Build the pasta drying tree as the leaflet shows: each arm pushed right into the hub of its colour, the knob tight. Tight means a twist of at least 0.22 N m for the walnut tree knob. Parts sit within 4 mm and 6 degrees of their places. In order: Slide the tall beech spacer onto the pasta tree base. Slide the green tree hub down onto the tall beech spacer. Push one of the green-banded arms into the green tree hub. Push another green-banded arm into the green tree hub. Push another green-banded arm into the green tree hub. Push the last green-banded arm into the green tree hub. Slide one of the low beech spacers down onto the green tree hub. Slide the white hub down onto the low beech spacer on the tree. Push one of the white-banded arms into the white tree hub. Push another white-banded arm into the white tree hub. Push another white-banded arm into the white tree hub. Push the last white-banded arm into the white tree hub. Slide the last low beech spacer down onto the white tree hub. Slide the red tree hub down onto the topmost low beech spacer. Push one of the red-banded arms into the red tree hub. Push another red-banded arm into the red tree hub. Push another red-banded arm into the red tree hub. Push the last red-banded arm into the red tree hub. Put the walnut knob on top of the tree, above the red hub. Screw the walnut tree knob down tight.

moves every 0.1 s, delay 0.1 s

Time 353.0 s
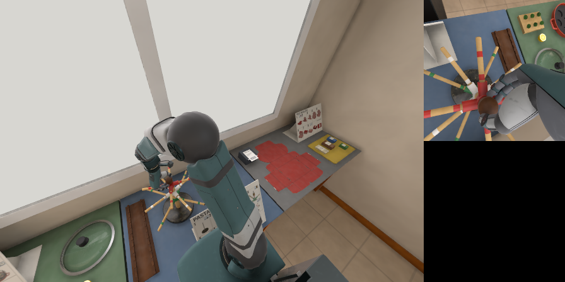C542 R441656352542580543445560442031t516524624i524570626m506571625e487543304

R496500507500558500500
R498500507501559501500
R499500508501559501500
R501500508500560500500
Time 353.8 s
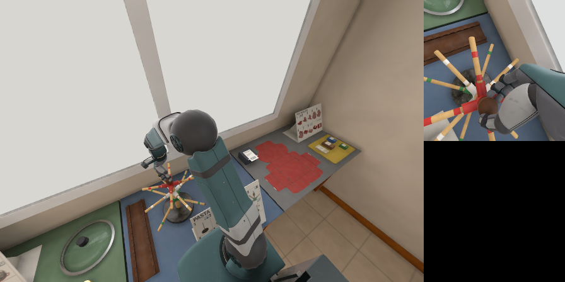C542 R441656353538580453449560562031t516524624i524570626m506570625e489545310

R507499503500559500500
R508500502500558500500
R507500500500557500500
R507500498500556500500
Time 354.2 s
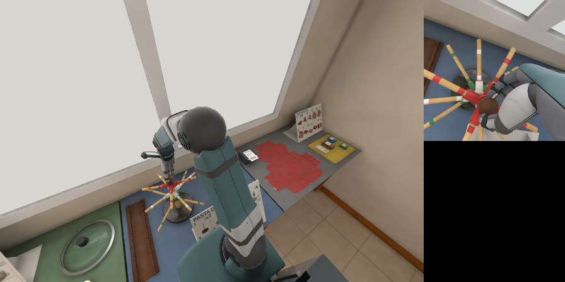C542 R442656354492580440511560579031t515524624i524570626m506571625e493543309

R506500497500555500500
R506499496500554500500
R505500495500553500500
R503500494500552500500
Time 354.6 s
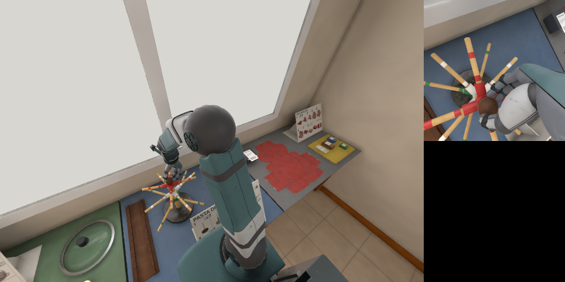C542 R443656353452580464563560549031t515524624i524570626m506571625e497540304

R502500494500552500500
R501500494500551500500
R500500494500550500500
R499500494499548500500
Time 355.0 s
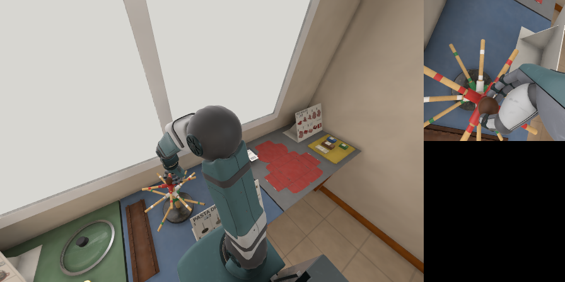C542 R443656352440580505579561494031t515524624i524570626m506571625e498538300

R498500495499541500500
R498500496499531500500t501506499i499495499m500497499
R498500498500517500500t500502500i500498500m500499500
Rt500499500i500501500m500501500
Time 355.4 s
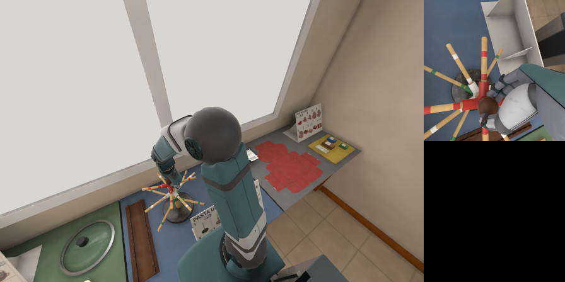C542 R443656352448580531569561460032t515524624i524570626m506571625e497538299

Rt500497500i500503500m500503500
Rt500495500i500505500m500505500
hold
Ri500504500m500501500
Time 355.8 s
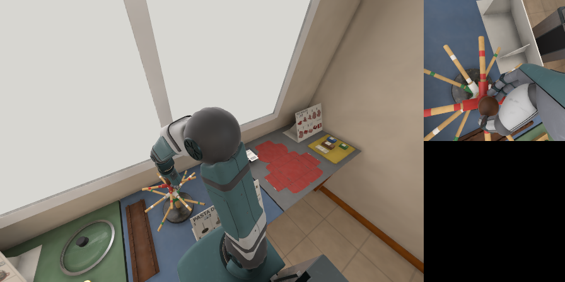C542 R443656352448580531568561459041t515520624i524575626m506576625e497538299

Ri499502499
Rt500499500m501500500
Rt500499501
Ri500499500
Rt500499500
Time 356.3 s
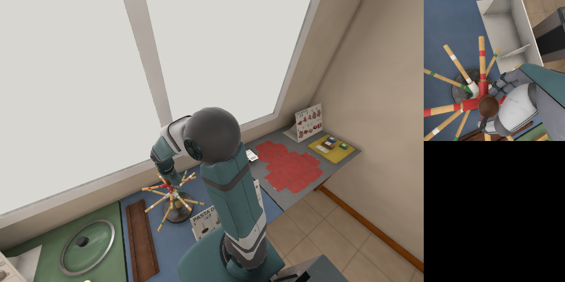C542 R443656352448580531568561459043t515518624i524576625m507576625e497538299

hold
R500499500500499500500
R501499501500492500500
R502499503499482499500
R502500504499468499500
R501500506500457500500
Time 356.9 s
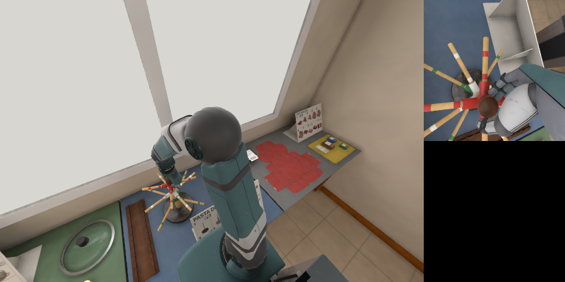C542 R443656352444580521575560471044t515517624i524576625m507576625e497538300

R500500506500451501500
R499500506500450501500
R498500506500449500500
R497500506500449500500
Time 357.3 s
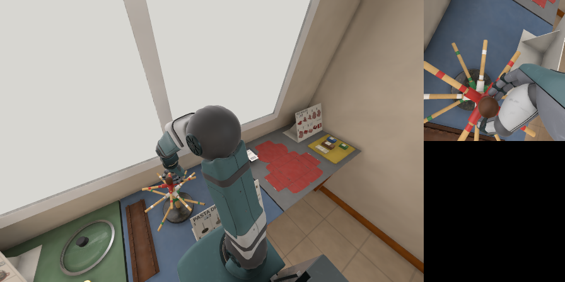C542 R443656353443580480576560526044t515517624i524576625m507576625e497539303

R496500505500448500500
R495500504500447501500
R494500503500445500500
R494500502500445500500
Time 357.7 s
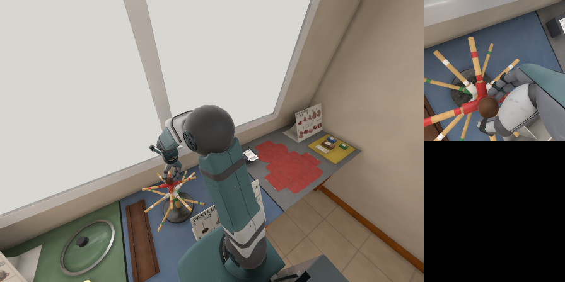C542 R442656354472580446537560570044t515517624i524576625m507576625e494542308

R493500501500444501500
R493500499500443501500
R494500498500442500500
R494500497500441500500
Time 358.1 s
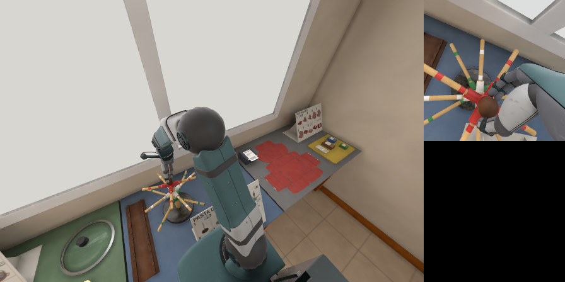C542 R441656354519580443475560576044t515517624i524576625m507576625e490545310

R494499495500441500500
R496500494500441500500
R498500493500440500500
R499500493500440500500
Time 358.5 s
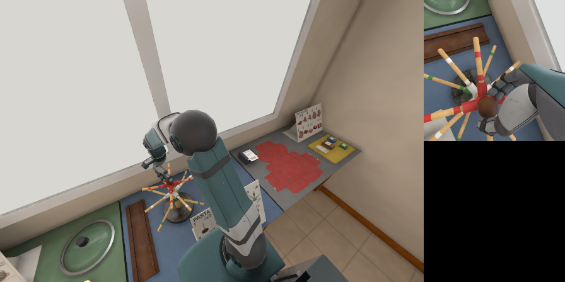C542 R441656353553580470430560539044t515517624i524576625m507576625e487546310

R500500493500441500500
R502500493500441500500
R503500493500442500500
R504499494500442500500
